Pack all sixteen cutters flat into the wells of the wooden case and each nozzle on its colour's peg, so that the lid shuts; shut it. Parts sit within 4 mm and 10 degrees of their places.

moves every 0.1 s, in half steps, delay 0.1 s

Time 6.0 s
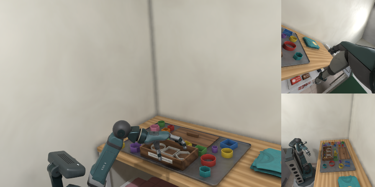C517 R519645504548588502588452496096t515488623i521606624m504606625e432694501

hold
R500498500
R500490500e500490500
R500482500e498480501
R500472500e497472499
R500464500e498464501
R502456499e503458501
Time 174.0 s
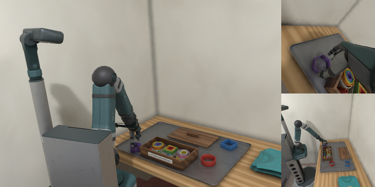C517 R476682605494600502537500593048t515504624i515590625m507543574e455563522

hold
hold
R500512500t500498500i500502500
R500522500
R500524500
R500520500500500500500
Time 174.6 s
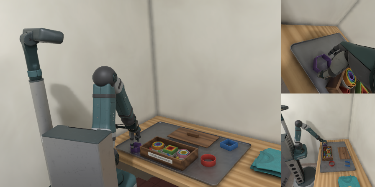C517 R476685605494600502537500593050t515503624i515591625m507543574e456563524

hold
R500504500
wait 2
Rt500505500i500495500
hold
Rt500505500i500495500
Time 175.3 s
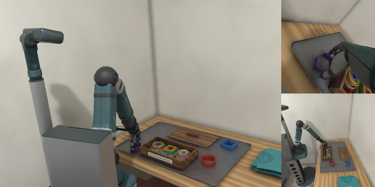C517 R476688605494600502537500593050t515503624i515591625m507543574e456564526

Rt500505500i500495500
Rt500501500i500498500
Rt500505500i500495500m500500499
R500500500501502502500i501495500m500500497
R500502500503512508500t501506500i501494500
R502502499507522515500m500500497
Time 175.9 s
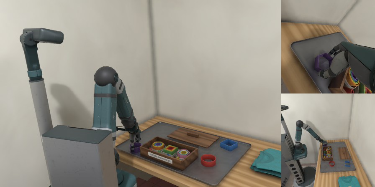C517 R475688605493600503538500592043t515507624i515586625m507543572e456564526

R503504498509528518500m500500497
R504504495510530520500t500506500m500500497
R504504495512528519500m500500497
R504502495514528517500
R504504495514528517500
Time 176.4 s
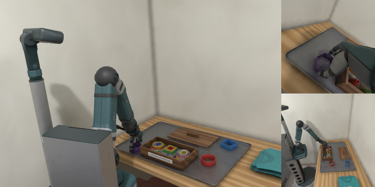C517 R476688605479597516560500580043t515507624i516586625m507543568e457564526

R502500496514526517500m500501499
R501478497509516511500
R503452498
R513428494500502500500
R526418485499504498500
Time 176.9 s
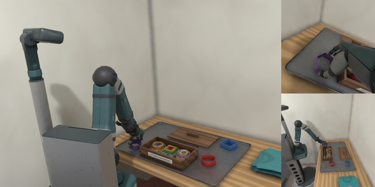C517 R476681605473593527572500570043t515507624i516586625m507544567e456563521

R553432471495510496500
R577456458494516494500
R593476452494520494500
R598488449492520495500
R601494447491520494500
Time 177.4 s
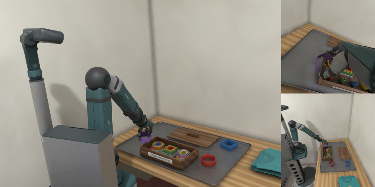C517 R493668596480594527580500560043t515507624i516586625m507544567e451560505

R603500446491520494500
R604504443492520495500
R604508443492520495500
R604512443492520495500t502506500i500494500
R602516444492518495500
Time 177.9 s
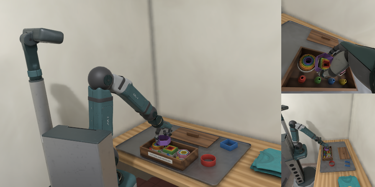C517 R519668582488597523589501545043t515507624i516586625m507544567e454560506

R597520447492516495500
R589524450495514496500
R566524462495510496500
R543524475496506498500
R524518485t499506500
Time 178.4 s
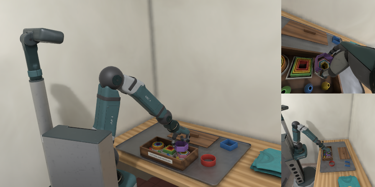C517 R539674571493598519594500534043t516507624i515586625m507544567e463562511

hold
R504502495
hold
R502502499
hold
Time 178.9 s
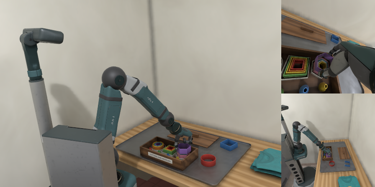C517 R541675569493598518595500533043t515507624i515586625m507544567e466563512

hold
hold
R500504500502502499500
R500508500503504501500
R500514500
R500520500
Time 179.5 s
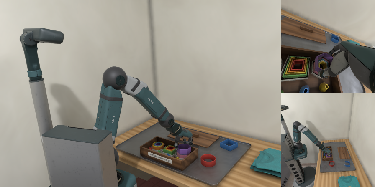C517 R541677570494598520595500531043t515507624i515586625m507544567e467563513

R500526500
R500530500
R500526500
R500520500
R500514500
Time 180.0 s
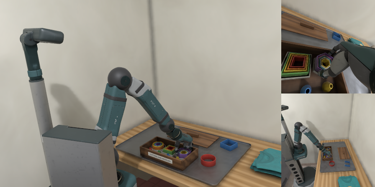C517 R541683570493598520595500531043t515507624i515586625m507544567e471565516

R500508500
R500504500
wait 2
Rt500503500i500497500
Rt500501500i500500501
R499502498t500498500i500502500
Rt500496500i500504500
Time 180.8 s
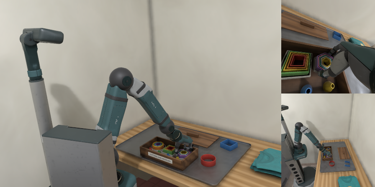C517 R541685570494598520595500531044t515507624i515587626m507544567e473565517

R500500500
Rt500498500m500500501
Rm500499504
Rm500499505
R500486500m500500505
R500464500m500500504
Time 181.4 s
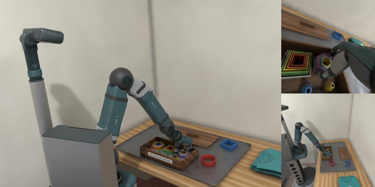C517 R541685569493598520595500531049t515503624i515590625m507543570e473565517

R519448507499498498500
R551444520496496498500
R580456532495494496500
R596474538494494494500
R603490538494494494500
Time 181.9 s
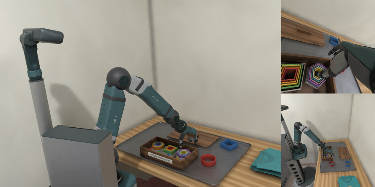C517 R551674573495598517594499533049t515503624i515590625m507543574e472565515

R606498539493494493500
R604504540495492492500
R603508538495492492500
R605514537495492492500
R605518537495492492500
